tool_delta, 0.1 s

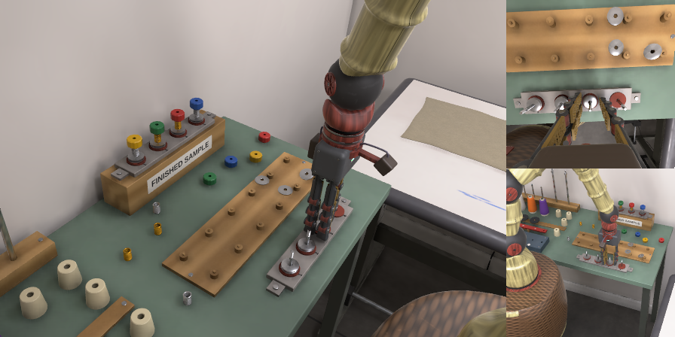R 171 589 634, 0 100 0, 55 0 84, 38. Camera 623, 4 60 80, 100 -7 0

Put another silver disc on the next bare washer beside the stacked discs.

R500499501500500500502
